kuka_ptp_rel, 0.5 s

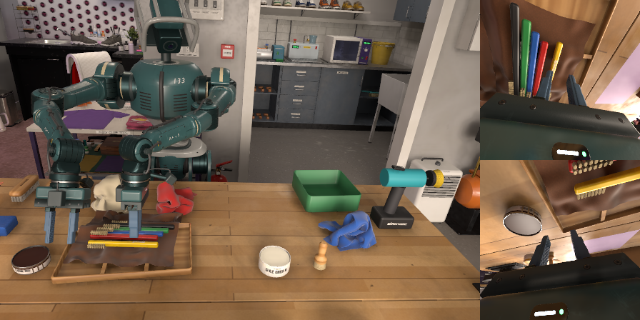R joints 92 18 -101 55 77 -59 44, 706 -149 77, 50 -1 -87, 1 100 -1, 40. L joints 89 -7 -90 26 83 -77 -53, 663 17 75, 22 -2 -97, 97 6 22, 28. Torso joints 396. Base. Camera 1351 229 604, -90 5 -43, 3 100 6

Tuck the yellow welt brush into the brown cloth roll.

L: PTP_REL {A1 -0.07, A2 0.15, A3 -0.56, A4 1.59, A5 -1.03, A6 0.03, A7 -1.33}
